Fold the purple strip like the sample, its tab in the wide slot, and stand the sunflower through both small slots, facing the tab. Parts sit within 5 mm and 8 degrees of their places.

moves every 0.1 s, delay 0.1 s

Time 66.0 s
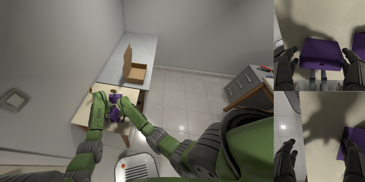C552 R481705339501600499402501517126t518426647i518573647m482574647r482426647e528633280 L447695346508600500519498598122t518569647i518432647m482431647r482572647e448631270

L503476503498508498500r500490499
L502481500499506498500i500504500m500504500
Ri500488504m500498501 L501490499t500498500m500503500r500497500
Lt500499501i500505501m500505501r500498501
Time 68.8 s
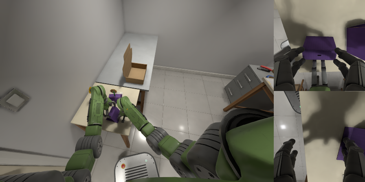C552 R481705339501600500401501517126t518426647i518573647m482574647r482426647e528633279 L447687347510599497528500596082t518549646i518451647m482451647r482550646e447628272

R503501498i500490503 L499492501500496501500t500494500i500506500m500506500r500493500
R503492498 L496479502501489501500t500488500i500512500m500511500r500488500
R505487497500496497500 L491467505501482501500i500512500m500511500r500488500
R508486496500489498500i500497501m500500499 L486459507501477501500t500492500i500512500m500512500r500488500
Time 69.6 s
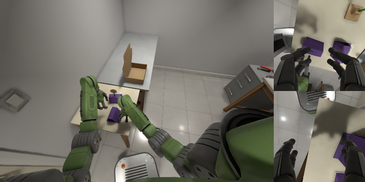C552 R485696337502600500401502490126t518426647i518571648m482573647r482426647e530632277 L438665353508600504483497598047t518533647i518469646m482469646r482531646e445623275

R499480499500473502500i500502499 L468471522502473500500t500496499i500504499m500505499r500495499
R496479500500473502500 L467474524502473499500t500492499i500510498m500511498r500489498
R494479500501473502500 L467478524502474499500t500500501i500499501m500499501r500501501
R492479500501473502500 L467482524503474499500
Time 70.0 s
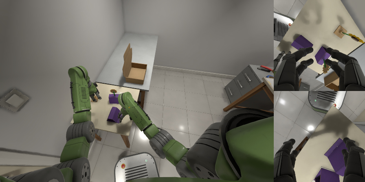C552 R484688337499600501411499454126t518426647i518574647m482574647r482426647e532630275 L425653362506599510447495585031t518525646i518478645m482478645r482522645e439617284

R491481500501473502500 L468486524504474499500r500506501
R491483500501473502500 L469490524504473498500t500501500
R491485500501474502500 L471494523504473498500m500499500
R492486500502474502500 L473498522504473498500
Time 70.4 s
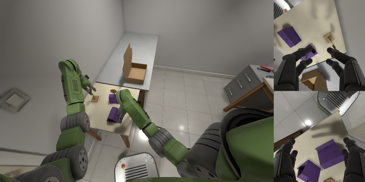C552 R480681337496600501435498424126t518426647i518574646m482574647r482426647e531627276 L412648373505599516419494559039t518528647i518473647m482472647r482528647e433611292

R494490500502475502500 L477503521504474497500
R497493500502478502500 L481508518504474496500
R499496500501483502500 L487511514504475497500
R500498499501488501500 L492513510504478497500
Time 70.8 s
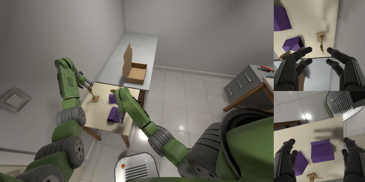C552 R478677337492600502464499407126t518426647i518574646m482574647r482426647e530626276 L402650382503598521403497525039t518528647i518472647m482472647r482528646e428608298

R501500499501493501500 L496512507504483497500
L499509504503488498500
L501505501502493499500
R501499499
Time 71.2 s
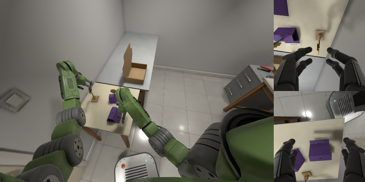C552 R477677337491600502472500404126t518426647i518574646m482574647r482426647e531626276 L400655385501597525400500502039t518528647i518472647m482472647r482528646e427609298

L501500499500499500500
hold
hold
hold
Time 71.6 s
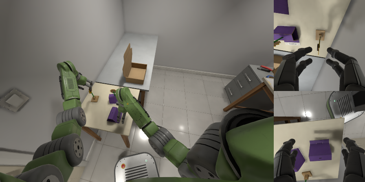C552 R477677337491600502472500404126t518426647i518574646m482574647r482426647e531626276 L400655385501597525400500501039t518528647i518472647m482472647r482528646e427609298

L501499498
hold
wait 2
L503511501501503501500t500496500i500504500m500504500r500497500
L504523504501506501500t500491500i500509500m500510500r500491500
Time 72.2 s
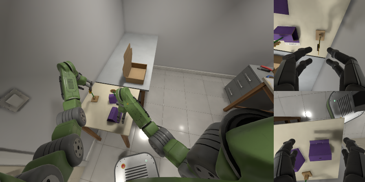C552 R477677337491600502472500404126t518426647i518574646m482574647r482426647e531626276 L400655385501597526400500502039t518528647i518472647m482472647r482528646e427609298

L504529505t500488500i500512500m500512500r500488500
L502523506t500498499i500503499m500503499r500498499
L502514503t500494498i500509497m500509497r500492498
L501504500t500497500i500503500m500503500r500496500
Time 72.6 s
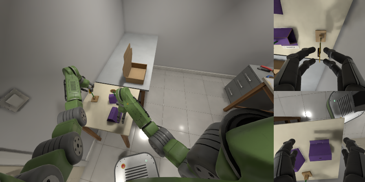C552 R477677337491600502472500404126t518426647i518574646m482574647r482426647e531626276 L401666387501597526400500507021t518519646i518482646m482481646r482520646e427610298

Lt500497499i500504499m500504499r500497499
Lt500495499i500508498m500508498r500493498
Lt500497501i500502501m500503501r500498501
Li500501502m500502502
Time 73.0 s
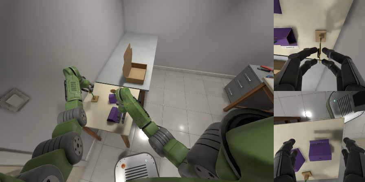C552 R477677337491600502472500404126t518426647i518574646m482574647r482426647e531626276 L401667387501597526400500507007t518512645i518489645m482489645r482513645e427610298

Lt500498501i500501502m500501502r500499502
Lt500495500i500504500m500504500r500496500
Lt500495500i500505500m500506500r500495500
Lt500495500i500505500m500506500r500495500
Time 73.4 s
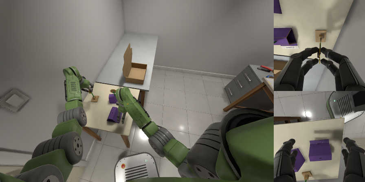C552 R477677337491600502472500404126t518426647i518574646m482574647r482426647e531626276 L401667387501597526400500507002t518509647i518491647m482491647r482511646e427610298

Lt500496500i500505500r500495500
Lt500498499i500503499m500502499r500498499
Lt500495497i500509495m500509495r500492496
L501499499t500490495i500515492m500515492r500487493
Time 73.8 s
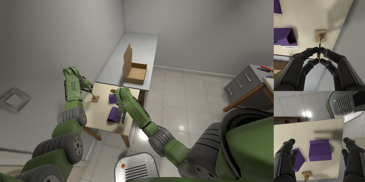C552 R477677337491600502472500404126t518426647i518574646m482574647r482426647e531626276 L401667387501597526400500507000t518507647i518492647m482494647r482509647e427610298

Lt500488494i500517491m500517491r500484492
Li500516492m500516492
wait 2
L501491499
L501482499
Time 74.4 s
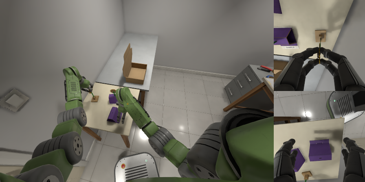C552 R477677337491600502472500404126t518426647i518574646m482574647r482426647e531626276 L401666387501597526400500507000t518506646i518493646m482495646r482508646e427610298

L501471499500501500500
L504465496
L513462489500502500500
L524464480500504500500
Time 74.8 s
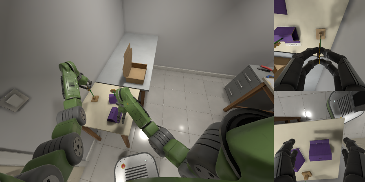C552 R477677337491600502472500404126t518426647i518574646m482574647r482426647e531626276 L402655386502596526400500508000t518506646i518493646m482495646r482508646e427609299

L533471471499504500500
L538479467499503500500
L541486465499503500500
L541490465499503500500
